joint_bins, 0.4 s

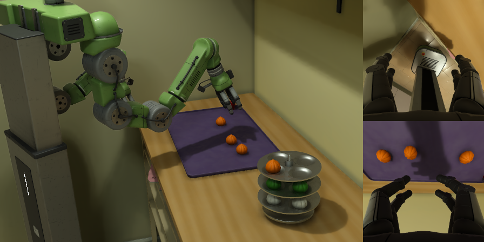R joints 3 2 55 79 105 154 41, 571 -256 992, 34 -16 -93, 41 91 -1, 53, tips 18 -34 147, 18 34 146, -18 34 146, -18 -34 147. L joints -1 -57 88 87 107 162 -144, 344 193 901, 0 0 -100, 31 -95 0, 126, tips 18 74 147, 18 -74 147, -18 -74 147, -18 74 147. Torso joints 675. Base. Camera -632 -1531 1663, 55 74 -38, 78 -62 -6

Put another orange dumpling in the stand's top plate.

91 175 73 117 142 96 187 108 128 128 128 128 128 128 128 128 128 128 128 128 128 128 128 128 128 128 128 255 128 128 128 128 128 128 128 128 128 128 128 128 128 128 128 128
